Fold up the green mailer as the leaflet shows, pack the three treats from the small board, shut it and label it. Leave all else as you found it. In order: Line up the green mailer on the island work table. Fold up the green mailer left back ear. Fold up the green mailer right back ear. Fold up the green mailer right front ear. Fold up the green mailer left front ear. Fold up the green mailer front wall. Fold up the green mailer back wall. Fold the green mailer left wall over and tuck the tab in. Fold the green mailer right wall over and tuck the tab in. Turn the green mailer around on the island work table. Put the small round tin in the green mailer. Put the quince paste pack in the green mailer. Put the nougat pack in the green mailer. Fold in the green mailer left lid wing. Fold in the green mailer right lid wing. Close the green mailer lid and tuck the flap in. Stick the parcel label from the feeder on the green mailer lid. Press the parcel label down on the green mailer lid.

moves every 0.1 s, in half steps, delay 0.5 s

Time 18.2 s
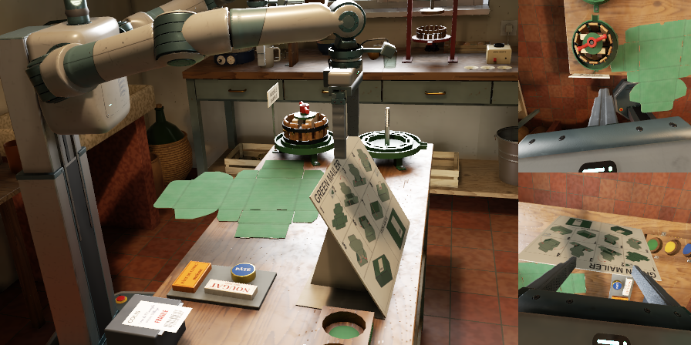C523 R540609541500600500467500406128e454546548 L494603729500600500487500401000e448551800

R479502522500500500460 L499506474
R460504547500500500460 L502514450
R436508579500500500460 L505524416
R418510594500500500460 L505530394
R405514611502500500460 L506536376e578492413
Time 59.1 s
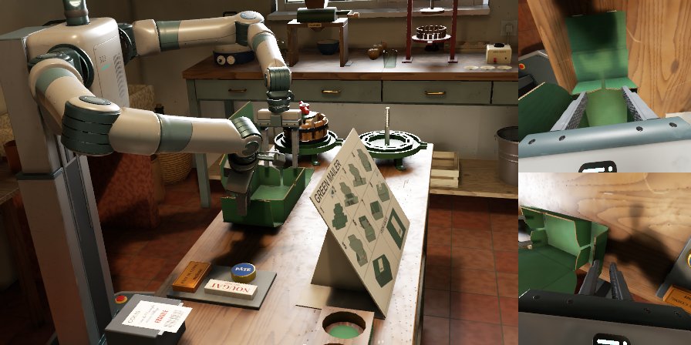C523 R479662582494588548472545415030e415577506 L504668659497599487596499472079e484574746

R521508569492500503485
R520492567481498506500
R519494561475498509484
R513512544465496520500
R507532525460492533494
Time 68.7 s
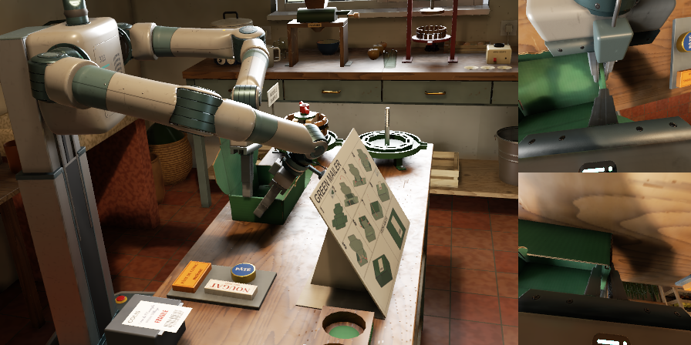C523 R487679605444581519468500405012e460587552 L480667608494598482469481407000e486580701

R489500493 L546462663515500496500e499456621
R482500480 L543488673515500496500e494476628
R471500462 L539510670515500496500e488490624
R460500449 L539534666514500498500e485506617
R453502440 L540562658512500498500
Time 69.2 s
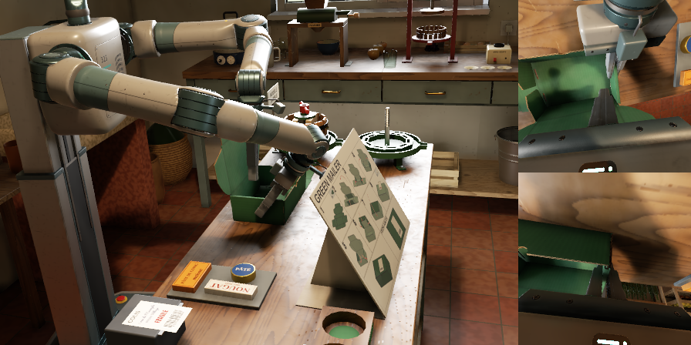C523 R487679604445581519468500405009e459586551 L485656618496599486469486406000e487570710

R452500435 L542584648510500497500
R454500436 L540606632
R455500438 L534620613
R462500447 L524616580e487566541
R469500458 L512600546
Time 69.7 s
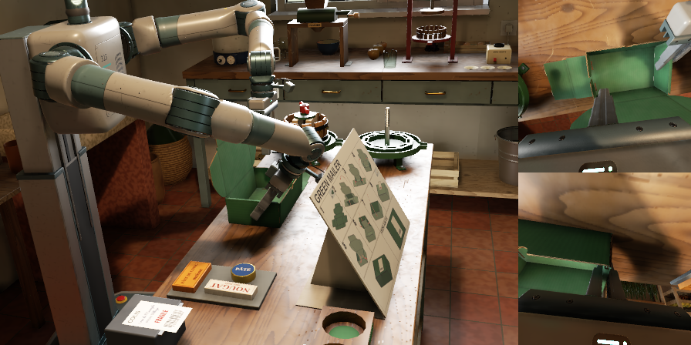C523 R483679600445581519468500405009e456585546 L495653653499600496469496405000e486564737

R479500473 L504564517
L499532504
hold
hold
hold
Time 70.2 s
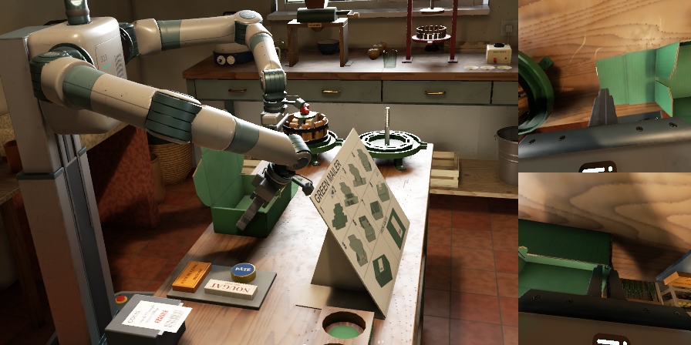C523 R475679588445581519468500405009e448584533 L503672677500600500469500405000e482575755

L500512498500494500500
L501524492500486500500
L496526481
L493514473
L491504477
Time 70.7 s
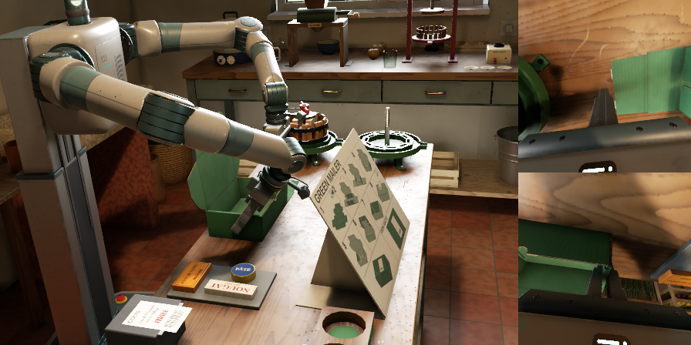C523 R472679583445581519468500405009e446583531 L504683681500600500469500405000e481580755

L492500485500500502500
L495492493504500515500
L495482493506500529500
L497472494505500543500
L495462489498502548500
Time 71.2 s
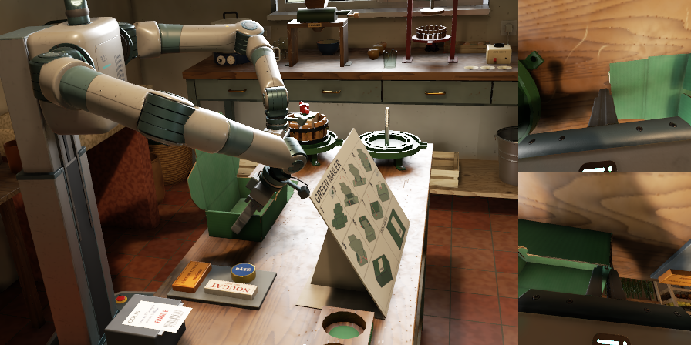C523 R472679583445581519468500405009e446583531 L504686678500600501475501403000e482582753

L494454487484512546500
L494446481471520537500e498510502
L491438473463520524500
L488430464458516513500
L482426451459504505500
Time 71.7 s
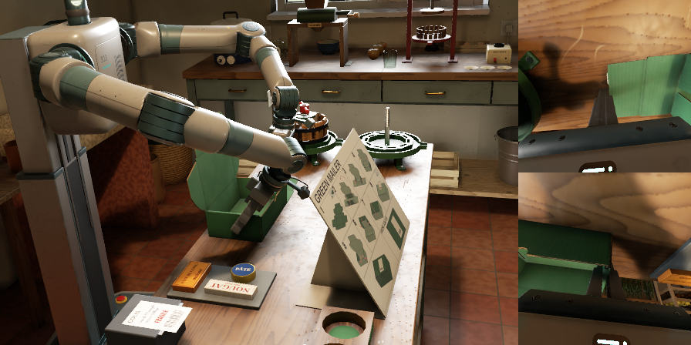C523 R472679583444581518468499405009e446583531 L503684677484599505474500403000e484583747

L477428441460494501500
L474438434462488499500
L476450434464488497530e488508533
L476468434468488496500e489516525
L475486430470490494540e492522513
